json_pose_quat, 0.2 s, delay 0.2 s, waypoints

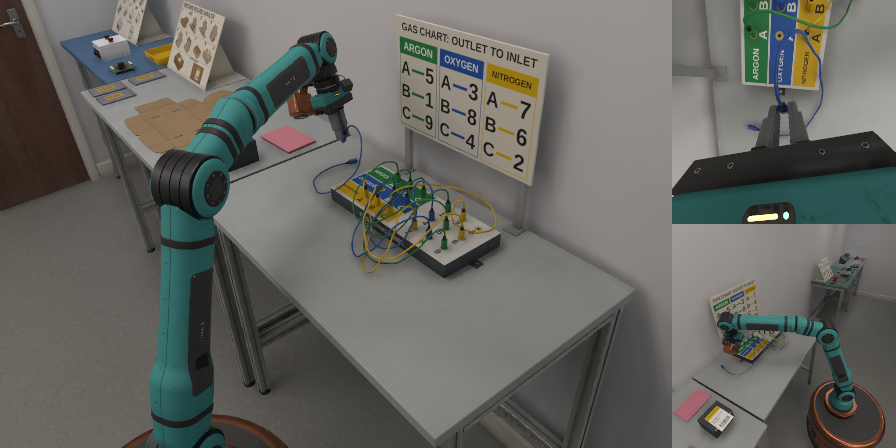R 741 344 1048, 8 -25 -96, -95 -32 0, 13. Base. Camera 20 -823 1717, 41 71 -57, 83 -55 -8
{"arm": {"position": [0.741, 0.344, 1.048], "rotation": [0.079, 0.806, -0.577, 0.109], "gripper": 0.013}, "base": [0.000, 0.000, 0.000]}

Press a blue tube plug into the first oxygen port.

{"arm": {"position": [0.777, 0.242, 1.002], "rotation": [0.149, 0.794, -0.546, 0.222], "gripper": 0.000}}
